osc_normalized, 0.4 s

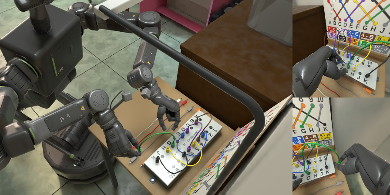R 550 -232 167, 44 28 -85, 53 -85 0, 0, tips 16 36 124, 16 59 126, 6 45 63, -10 43 56, -22 41 51. L 613 -88 137, 22 -46 -86, -91 -41 -1, 8, tips 15 -30 124, 16 -63 125, 6 -43 74, -10 -40 66, -22 -39 59. Base. Camera 714 -543 900, -24 57 -79, 92 39 0

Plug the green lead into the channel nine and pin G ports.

[0.440, 0.136, -0.060, -0.004, -0.009, -0.211, 1.00, 0.000, 0.000, 0.000, 0.000, -0.010, -0.001, 0.000, 0.000, 0.000, 0.000, 0.000, 0.000, 0.000, 0.000, 0.000, -0.062, 0.314, 0.014, 0.268, 0.021, -0.231, 0.82, 0.000, 0.000, 0.000, 0.000, 0.000, 0.000, 0.000, 0.000, 0.000, 0.000, 0.000, 0.000, 0.006, 0.002, 0.002, 0.000, 0.000, 0.000]
